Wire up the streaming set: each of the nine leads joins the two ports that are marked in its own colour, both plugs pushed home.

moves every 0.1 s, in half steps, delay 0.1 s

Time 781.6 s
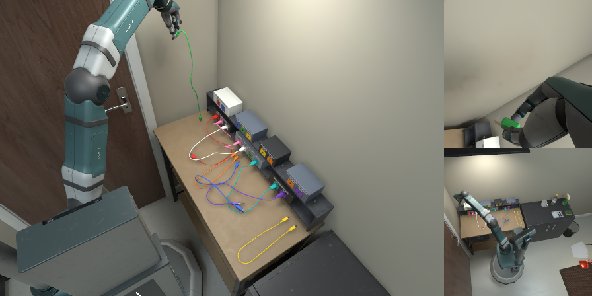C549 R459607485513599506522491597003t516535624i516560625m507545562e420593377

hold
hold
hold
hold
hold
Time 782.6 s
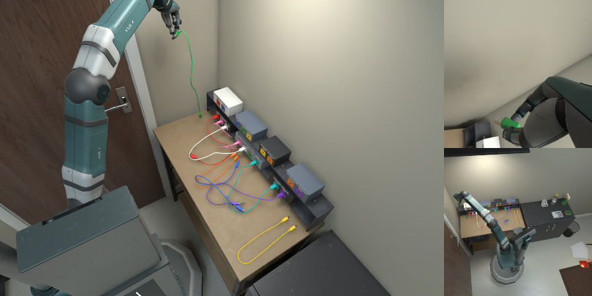C549 R459607485513599506522491597003t516535624i516560625m507545562e420593377

hold
hold
hold
hold
hold
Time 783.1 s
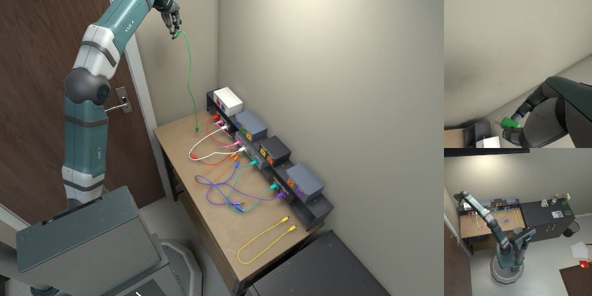C549 R459607485513599506522491597003t516535624i516560625m507545562e420593377

hold
hold
hold
R494518505498498501500
R487540510496496501500
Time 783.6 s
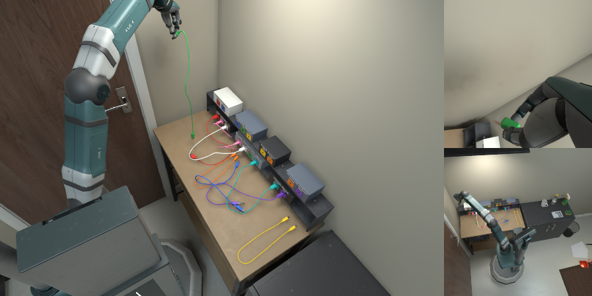C549 R458609486513599505521492597003t516535624i516560625m507545562e420593377

R482552513494496502500
R477558512492496503500
R472560513491496504500
R471562512491494504500
R470562510490494503500
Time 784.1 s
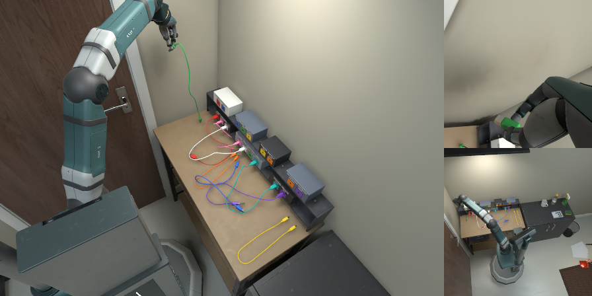C549 R452624489510599499517499599003t516535624i516560625m507545562e419593378

R468558507488496504500
R464556505489496506500
R462554503489496506500
R467546500491498504500
R473534500492498503500
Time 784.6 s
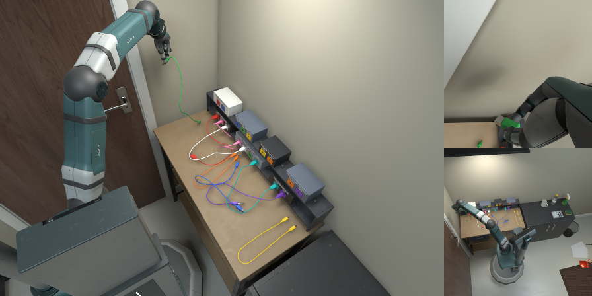C549 R442640489506599489513510599003t516535624i516560625m507545562e417594381

R483520500
R493506500498500501500
hold
hold
hold
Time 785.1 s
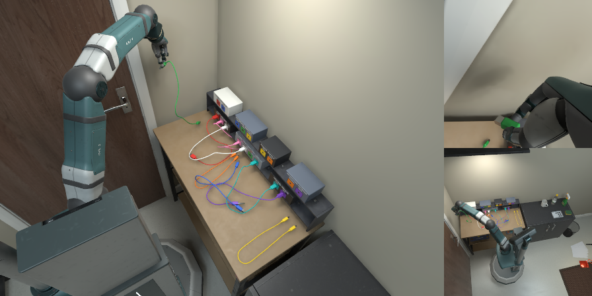C549 R441641489505599487513512598003t516535624i516560625m507545562e417594381

R513488498498496497500
R528476494498494494500
R536470491497494492500
R539468488497492492500
R542468486497492492500
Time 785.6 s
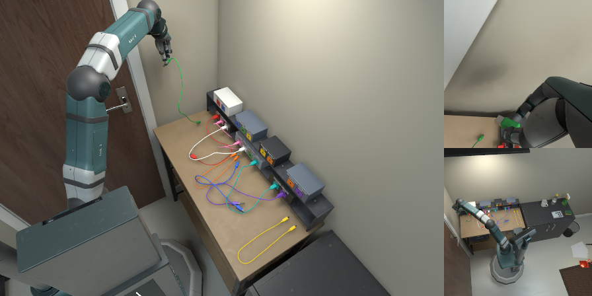C549 R449635487512598485508514599003t516535624i516560625m507545562e419595382

R544470485497494492500
R544472482497494492500
R543474480497492492500
R537478479497494492500
R530482480498494494500
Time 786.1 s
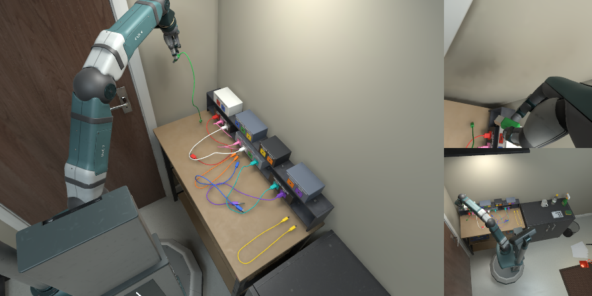C549 R459628483519597484503516599003t516535624i516560625m507545562e422596382

R521486482498496494500
R511490484498496497500
R496502488499496498500
R481512492500496500500
R465518494498494501500
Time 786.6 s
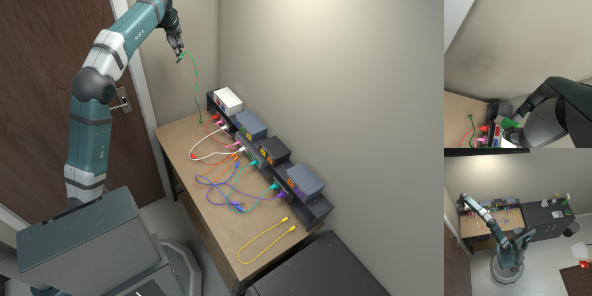C549 R459628479522596484499517599003t516535624i516560625m507545562e421594379

R454522495498492501500
R448522494498492501500
R445520494496490501500
R444520495496490501500
R442520496496490501500
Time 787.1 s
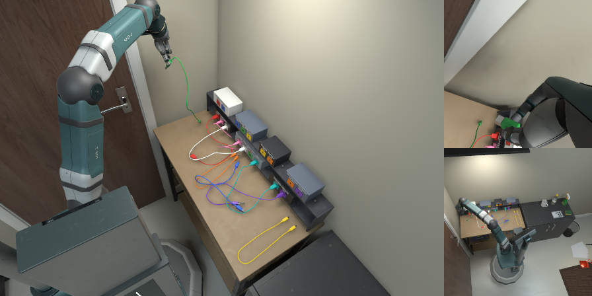C549 R446633478523596483491519598003t516535624i516560625m507545562e416591374

R442520493496490501500
R442520493496490501500
R446520495496490501500
R452520496496492501500
R459518496496494501500
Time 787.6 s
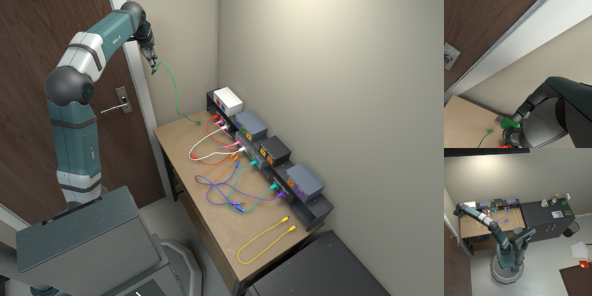C549 R431639476524595481481523595003t516535624i516560625m507545562e412589372

R466514495496494501500
R480506497
hold
hold
hold
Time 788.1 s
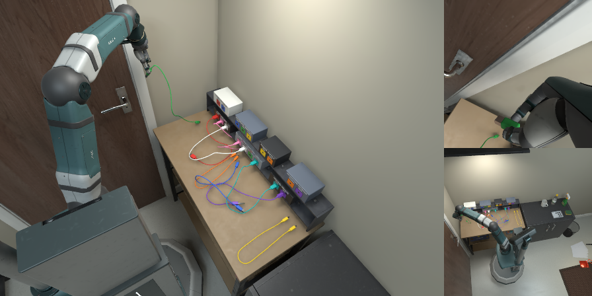C549 R428641475524595480479525595003t516535624i516560625m507545562e411589371

R514488505503502500500
R529474508504504499500
R540466510506506498500
R546462511508506497500
R549460508508506497500
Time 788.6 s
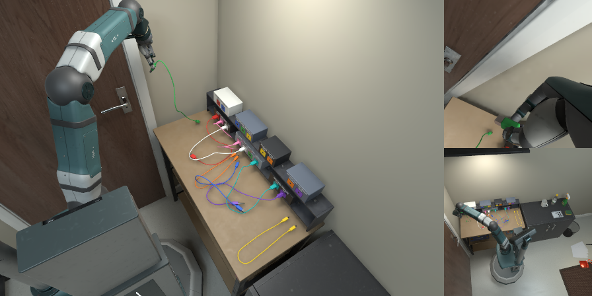C549 R435634477524596484483521596003t516535624i516560625m507545562e413590373

R550460507508506497500
R552462506508506497500
R552464503506508498500
R553466500505508496500
R553466497506506495500
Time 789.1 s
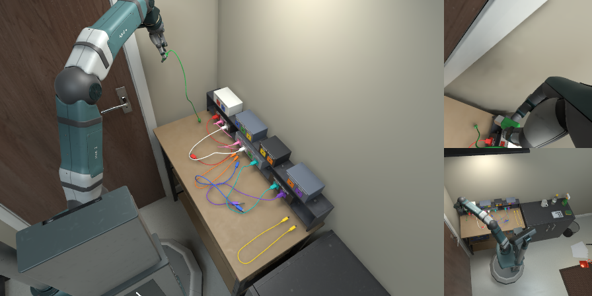C549 R449624479526596488490515598003t516535624i516560625m507545562e417592376

R552466496506506495500
R550468493505506496500
R544476492503506498500
R535480494503506498500
R526484491
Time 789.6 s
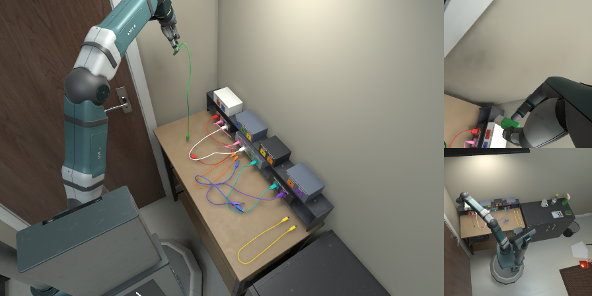C549 R461616478528596490496511599003t516535624i516560625m507545562e421593377

R516492491
R499502496
R484512499
R470518503500498503500
R458520504498496504500
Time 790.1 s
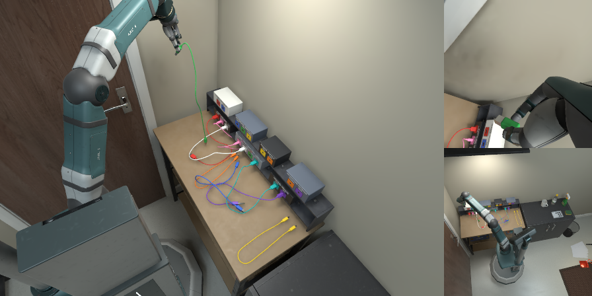C549 R459617477527596490496511599003t516535624i516560625m507545562e420592375

R454522505496496505500
R451520505496496505500
R449520506496496505500
R449520506496496505500
R449520506496496505500
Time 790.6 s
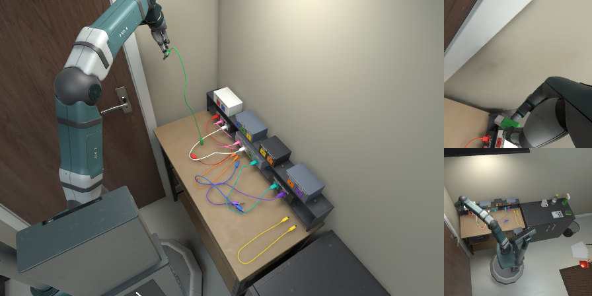C549 R446623478524596488492514599003t516535624i516560625m507545562e416591374

R450520503498496504500
R450522503498496504500
R450522503495496504500
R452522503495494504500
R455524504497494502500
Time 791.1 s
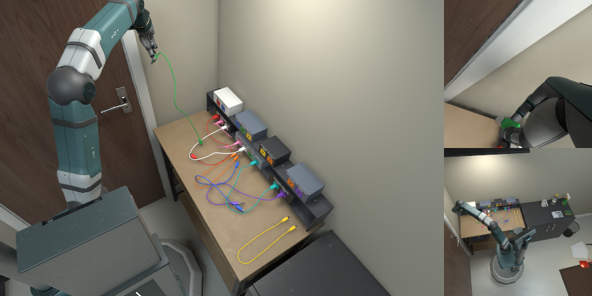C549 R432630479521597486486518598003t516535624i516560625m507545562e413590373

R461520502
R470516500498496501500
R483508500498498501500
hold
hold
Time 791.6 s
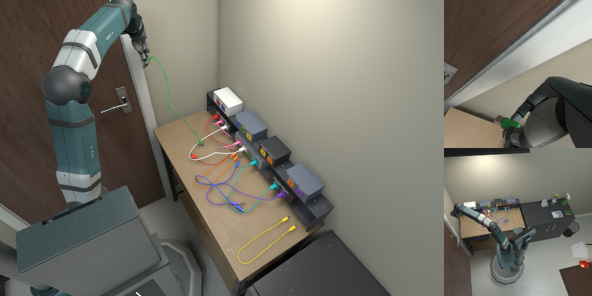C549 R427633479520597485484518597003t516535624i516560625m507545562e411590372

hold
R498492501499496498500
R496482501499490496500
R496478501499488496500
R496478501498488494500
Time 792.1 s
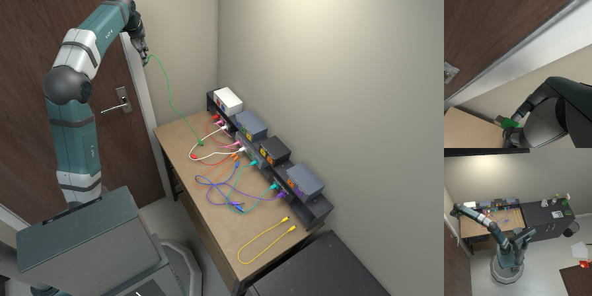C549 R426629479524596486480519596003t516535624i516560625m507545562e411590373

R496478501498488494500
R494478502499488496500
R496478501499490496500
R496478501496490495500
R497482502498490497500
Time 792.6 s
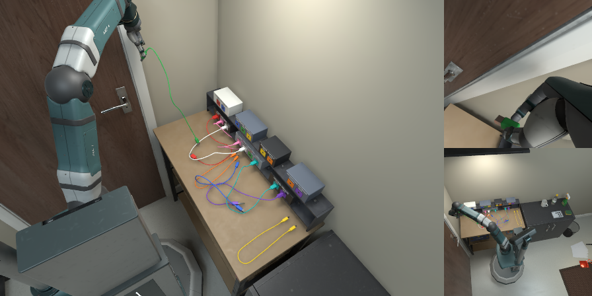C549 R425623480530594487469523592003t516535624i516560625m507545562e411591376

R497486502499492496500
hold
hold
hold
hold
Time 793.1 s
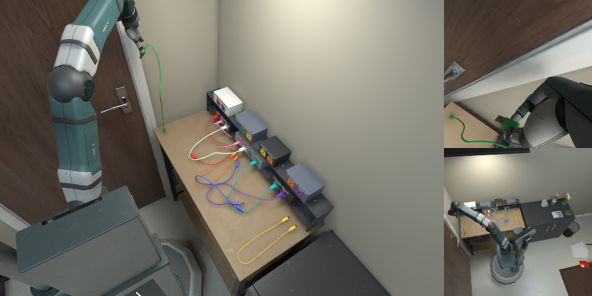C549 R425622480532594488467523592003t516535624i516560625m507545562e411591377

hold
hold
hold
hold
hold
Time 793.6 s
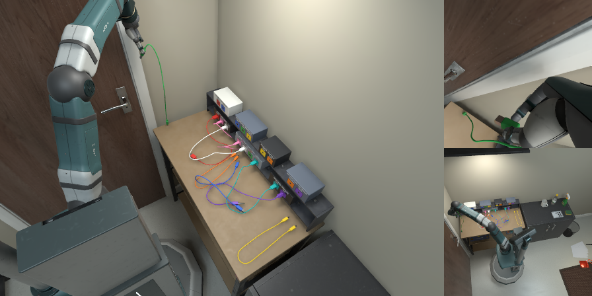C549 R425622480531594488467523592003t516535624i516560625m507545562e411591377

hold
hold
hold
hold
hold
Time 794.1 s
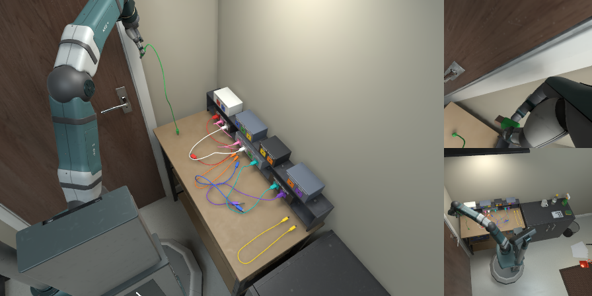C549 R425622480531594488467523592003t516535624i516560625m507545562e411591377

hold
hold
Rt500509497
hold
hold
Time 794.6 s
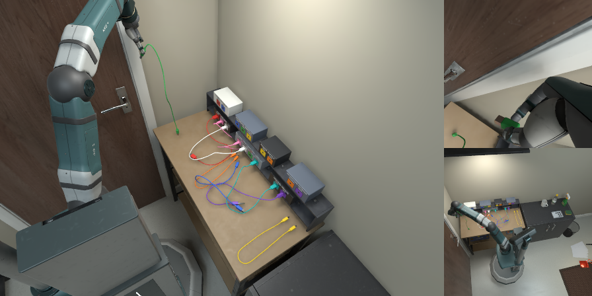C549 R425622480531594488467523592003t516535624i516560625m507545562e411591377

hold
R516496505500504500500
R534492509503508500500
R542494513503510500500
R542494513503512500500
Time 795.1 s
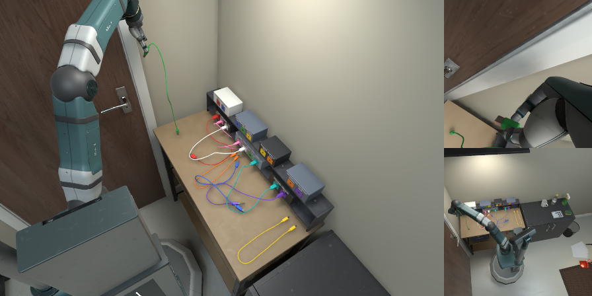C549 R430621482530594487472522593003t516535624i516560625m507545562e413593379

R541494511504510502500
R541496511504510499500
R541496511504510499500
R542498513503510500500
R542500513503510500500
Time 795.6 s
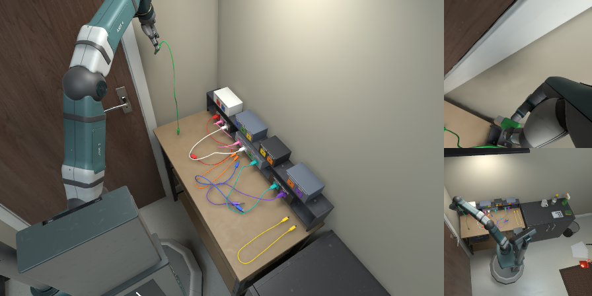C549 R441620485528595488481518596003t516535624i516560625m507545562e417596384

R543502510503510500500
R543502510504510499500
R541502511504510499500
R541504511503510500500
R538506511503508500500
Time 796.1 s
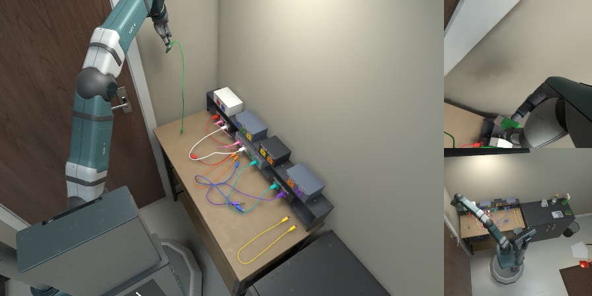C549 R452620488526596488490515598003t516535624i516560625m507545562e421600388

R519512506
R494520499
R475526494498498501500
R466528491497498502500
R460528490497498502500
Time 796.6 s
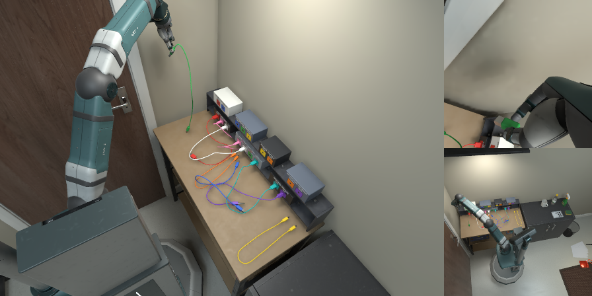C549 R450626488525596487490516598003t516535624i516560625m507545562e420598386

R456524488497496502500
R453524488497496502500
R453524488495496504500
R453524488495496504500
R453524488495494504500
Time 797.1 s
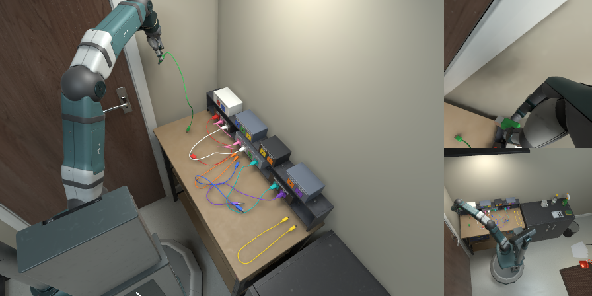C549 R437634484523596485486519597003t516535624i516560625m507545562e415593380

R454522485496494501500
R455524487496494501500
R460522487496496501500
R467518490496496501500
R481510494
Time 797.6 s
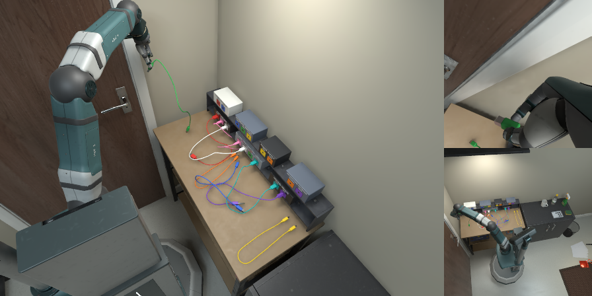C549 R427639481522596482481522596003t516535624i516560625m507545562e412591376

hold
hold
Rt502509497
R500500500500500500500
hold
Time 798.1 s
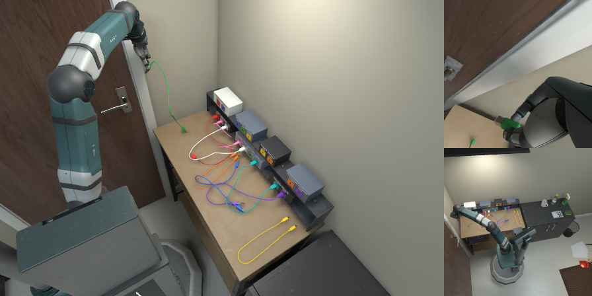C549 R426640481522596482481522595003t516535624i516560625m507545562e412591376

hold
hold
hold
hold
hold
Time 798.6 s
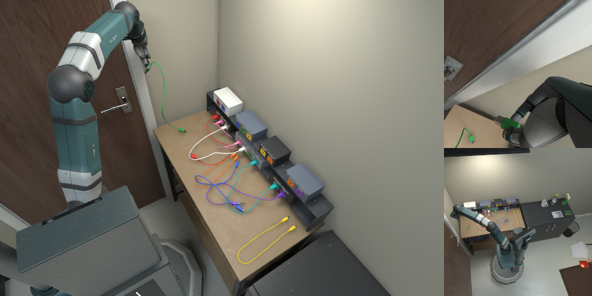C549 R427640481522596482481522595003t516535624i516560625m507545562e412591376

hold
hold
hold
hold
hold
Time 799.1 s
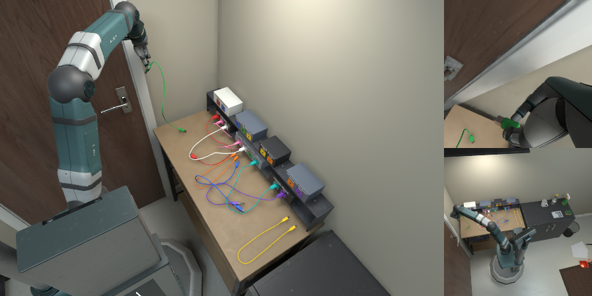C549 R427640481522596482481522595003t516535624i516560625m507545562e412591376

hold
hold
hold
hold
hold
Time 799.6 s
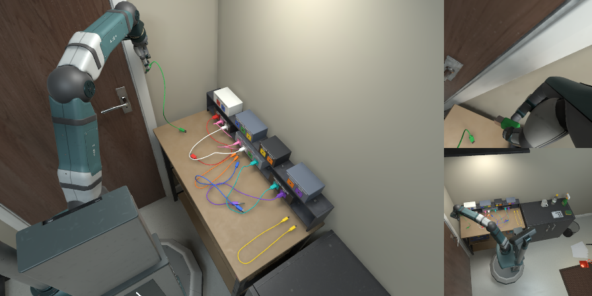C549 R427640481522596482481522595003t516535624i516560625m507545562e412591376

hold
hold
hold
R499502498
R494514495497496500500
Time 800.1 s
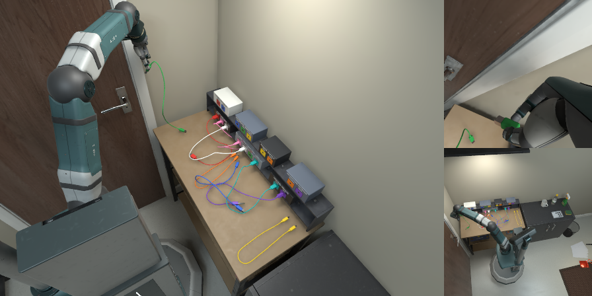C549 R426640480522596482480523595003t516535624i516560625m507545562e412591376

R490530487495488496500
R489546478491480494500
R492558469488476491500
R496570458484468489500
R501578452479460488500
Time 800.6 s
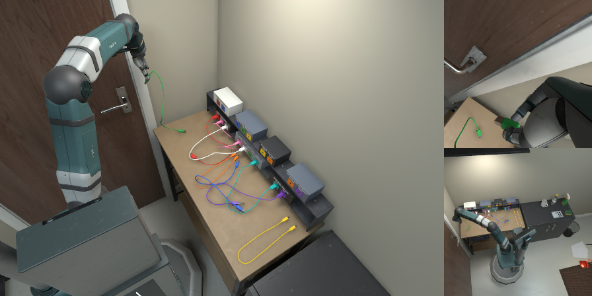C549 R425653473533592479464533587003t516535624i516560625m507545562e411590373

R507580447476456488500t501511497i502488496
R515580444477454490500t501513496i502486495
R521578442476452491500t502516495i503484494
R525576441474450492500t502518494i503482493
R529574443474448495500t502519493i504480492
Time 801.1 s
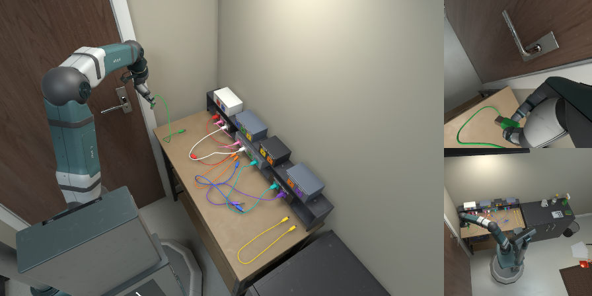C549 R430675458551583478436554555002t517535624i516560625m507545562e411590373

R532574443473448498500t502520492i504478491
R535574444474448502500
R539572445474446505500
R542572446474446509500
R543572447475446514500t508519493i496479490
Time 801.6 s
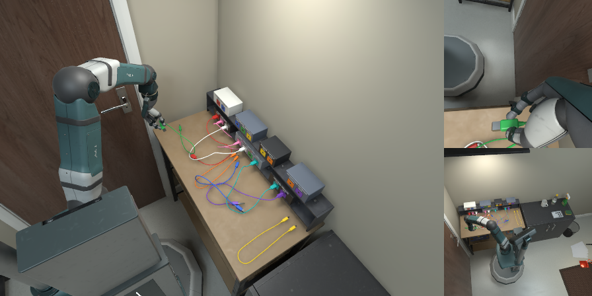C549 R441695443558580487419559503000t512537623i524558625m507545562e416592378

R546572448476446518500
R548570451477448522500t511519493
R548570454479452526500i504481492
R549572455482454529500
R548572461486458531500t501521492
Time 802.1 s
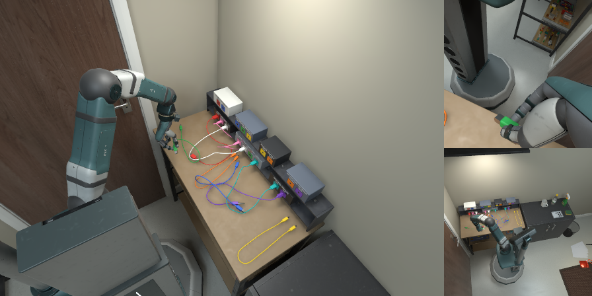C549 R454715430544590495419536453002t521535624i518559625m507545562e427600387

R549570468488462531500
R542564476492470529500t499521492i501479491
R534556482495478524500t499518494i500482493
R525548486496486518500t500515495i500484494
R518538491498492511500t500509497i501492497
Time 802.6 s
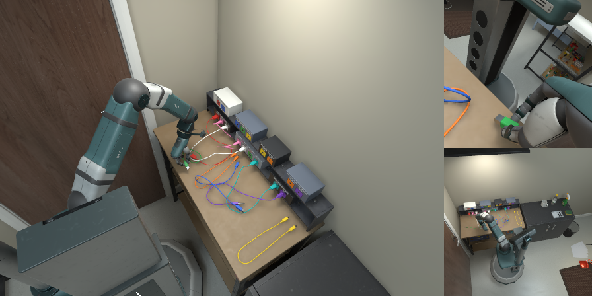C549 R465732423521598496428513432002t519535624i516559625m507545562e440613395

R512528496499498506500t500508497
R506520498
R502510499
R500502500t500506498i501493498
Rt500502500i500498500
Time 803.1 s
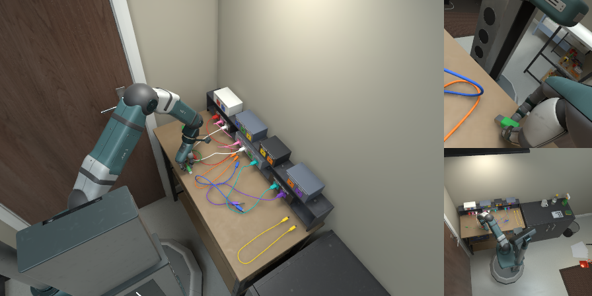C549 R466737422518598496428510431003t519534624i516560625m507545562e443617397

Rt500499500i500501500
R500500500t500497500i500503500
Rt500495500i500505500
Rt499490500i500510500m500499505
Rt498492500i500508500m500499504
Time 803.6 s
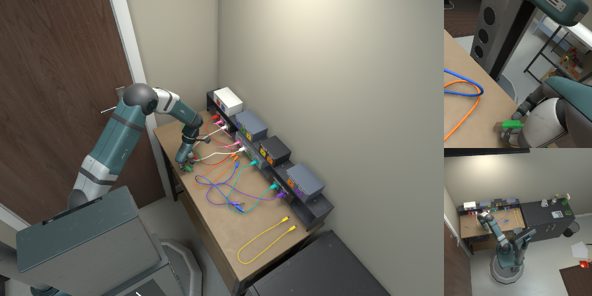C549 R466737422518598496428511431012t518529624i515566625m507544563e443617397

Rt498495500i500504500m500498508
Rt498498500m499499507
Rt498499500m499500506
Rm500501504
hold
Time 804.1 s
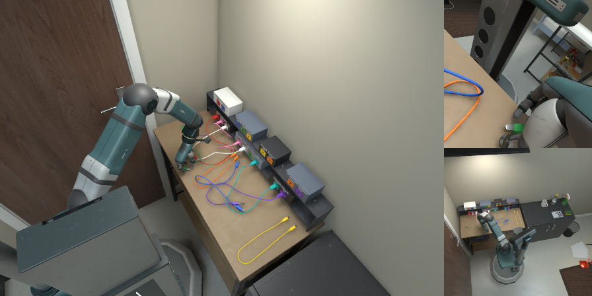C549 R466737422518598496428511431018t516523624i516570625m506543573e443617397

hold
R501494502t500498500i500502500
R502486503t500494500i500506500
R501478502t500493500i500507500
R499468498
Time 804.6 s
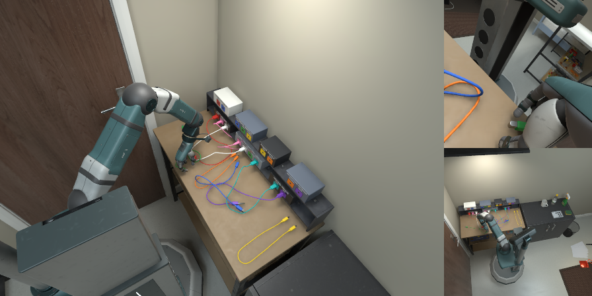C549 R467734423519598496428511431026t515519624i515575625m507544574e442615396

R497458500500498500500t500489500i500510500
R497448502t500495500i500505500
R497442502t500485500i500514500
R496442501t500509500i500493500
R487444500502504493500t500514500i500489500
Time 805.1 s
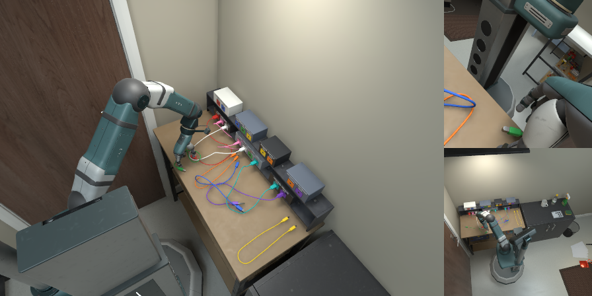C549 R466720423519598496429511431043t515508625i515587626m507544574e438608390

R476450501506510485500t500512500i500490500
R464464502512518476500t500505500i500496500
R456480501517524470500t500504499i500493499
R448494501525530466500t500502500i500494500
R446502501530536467500t500503500i500495500
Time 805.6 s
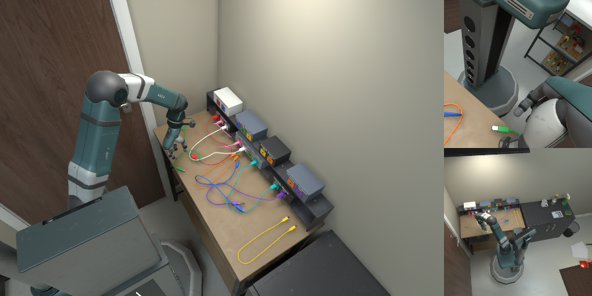C549 R455712424544590505422541452020t515523624i515571626m507544574e426595380

R446508501534538472500t501507499i501492499m500500499
R448514501535538476500t500502500i500499500m499500500
R454516502535538484500
R458516501534536489500m500500501
R461516502530530493500
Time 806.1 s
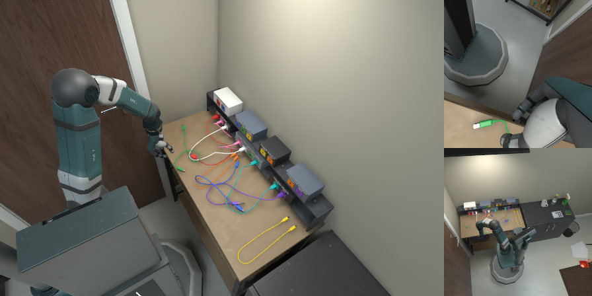C549 R442715424562577513422563497016t515525624i516569626m506544574e416588369

R462514503528526497500t500499500
R468512504524522499500
R472512503520518500500
R481508502511510502500
R491502502
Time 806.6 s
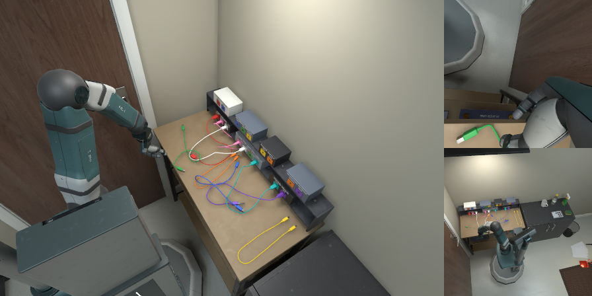C549 R436718425565575516424562520017t515524624i516569626m506544574e413587366

hold
hold
R500478513505514504500t500497500i499504500
R502460526510530507500
R506460535513544510500t500497500i500503500
R514470545514552512500
